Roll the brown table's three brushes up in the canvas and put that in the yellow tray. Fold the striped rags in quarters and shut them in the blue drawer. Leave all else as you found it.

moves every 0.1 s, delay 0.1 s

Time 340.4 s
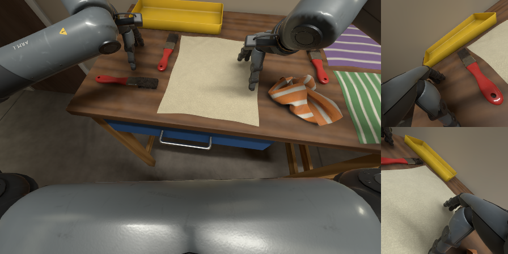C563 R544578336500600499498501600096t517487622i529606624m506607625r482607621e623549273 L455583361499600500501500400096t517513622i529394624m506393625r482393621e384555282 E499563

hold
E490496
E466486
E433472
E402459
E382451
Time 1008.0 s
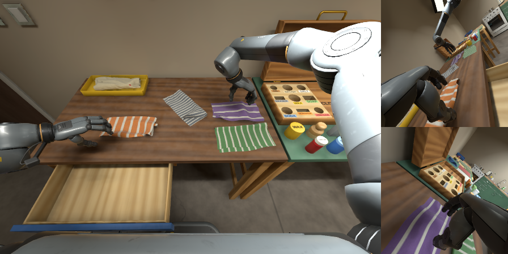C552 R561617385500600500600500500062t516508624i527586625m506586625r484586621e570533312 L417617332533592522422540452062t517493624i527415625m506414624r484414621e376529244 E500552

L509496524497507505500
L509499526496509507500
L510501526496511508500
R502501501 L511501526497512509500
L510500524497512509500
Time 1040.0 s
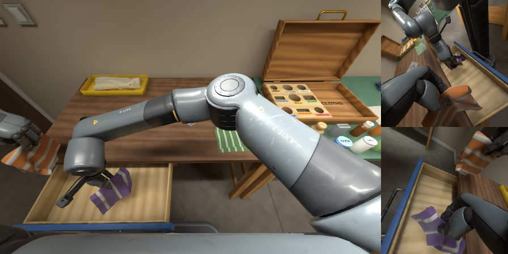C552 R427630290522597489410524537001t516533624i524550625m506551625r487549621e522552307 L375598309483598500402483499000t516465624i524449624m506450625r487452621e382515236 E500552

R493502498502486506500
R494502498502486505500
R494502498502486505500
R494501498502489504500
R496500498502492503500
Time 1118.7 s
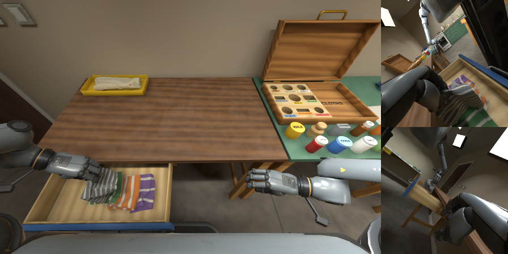C552 R560642291447583517421444526035t517521624i526572624m506572624r485572621e626536255 L413632295521598500402521500000t518458621i525442625m506442625r487449621e376527240 E500552

hold
hold
hold
L499503500500500499500
L498506500
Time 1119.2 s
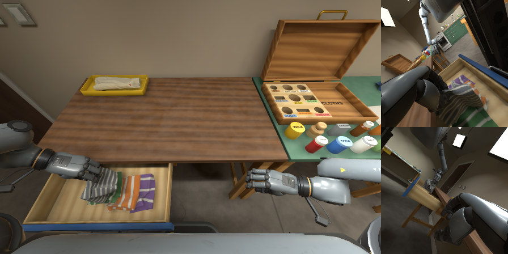C552 R560642291447583517421444526035t517521624i526572624m506572624r485572621e626536255 L413632295521598500402521500000t518458621i525442625m506442625r487449621e376527240 E500552

L496509500501500498500
L494510500501500497500
L492510500500500498500
L491509500500500499500
L489507500500500499500
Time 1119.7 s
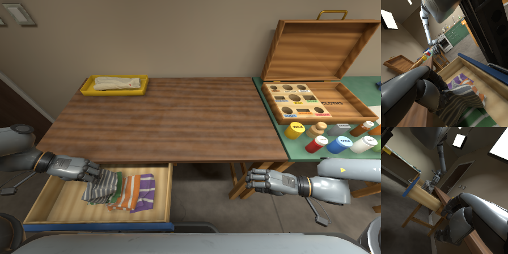C552 R561642291447583517421444526035t517521623i526572624m506572624r485572621e626536255 L410637295524597500403524500000t518458621i525442625m506442625r487449621e376530244 E500552

L489506500
L489507499
L489507499500500499500
L488507500
L488507500500500500500
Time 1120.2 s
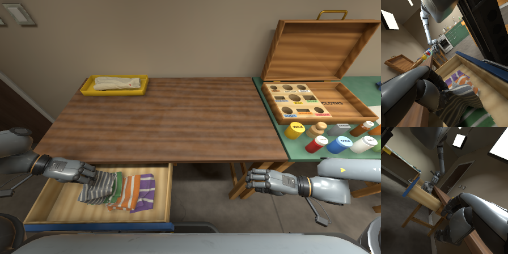C552 R560642291447583517421444526035t517521624i526572624m506572624r485572621e626536255 L404641295526597500403526500000t518458621i525442625m506442625r487449621e375532247 E500552

L489507500
L490507500
L490507500e498508502
L489507500e498509499
L489507499e498509499
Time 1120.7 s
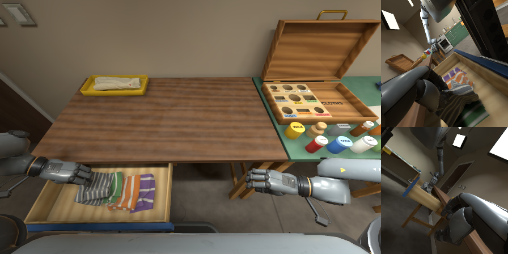C552 R560642291447583517421444526035t517521624i526572624m506572624r485572621e626537255 L398645295526597500403526500000t518458621i525442625m506442625r487449621e374536249 E500552

L490507500e498510501
L490508500
L490508500
L490507500
L490507500
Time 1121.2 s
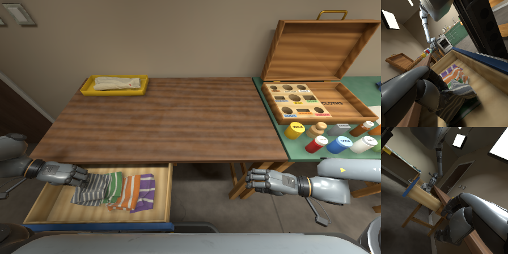C552 R560642291447583517421444526035t517521624i526572624m506572624r485572621e626536255 L392649295526597500403526500000t518458621i525442625m506442625r487449621e374541250 E500552

L492506500
L495505500
hold
hold
hold
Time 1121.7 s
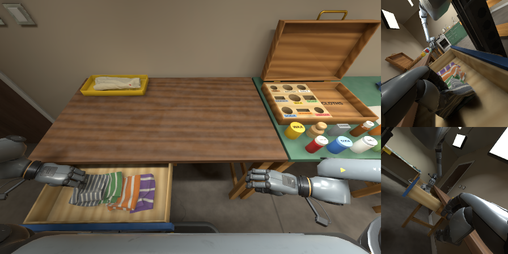C552 R560642291447583517421444526035t517521624i526572624m506572624r485572621e626536255 L389652295526597500403526500000t518458621i525442625m506442625r487449621e374543251 E500552

hold
L499500500
hold
L499501500
L497503499
L495505499
L493506500500500501500
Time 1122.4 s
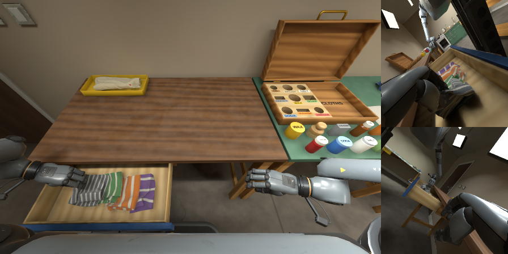C552 R560642291447583517421444526035t517521624i526572624m506572624r485572621e626536255 L387653295525597500403525500000t518458621i525442625m506442625r487449621e374544252 E500552

L492507500
L492508500500500501500
L491508500500500502500
L491508500
L492507500500500501500
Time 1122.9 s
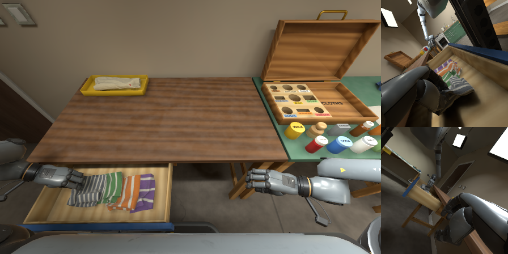C552 R560642291447583517421444526035t517521624i526572624m506572624r485572621e626536255 L383657295523597500403523500000t518458621i525442625m506442625r487449621e374548254 E500552

L492508500500500501500
L492508500
L492508500500500501500
L492508500
L492508500500500501500
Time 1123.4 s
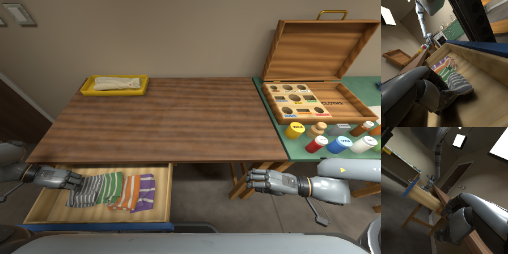C552 R561642291447583517421444526035t517521624i526572624m506572624r485572621e626536255 L378661295522598500402522500000t518458621i525442625m506442625r487449621e374552255 E500552

L493507500e500510498
L494505500500500501500
L497503499
L499501500
hold
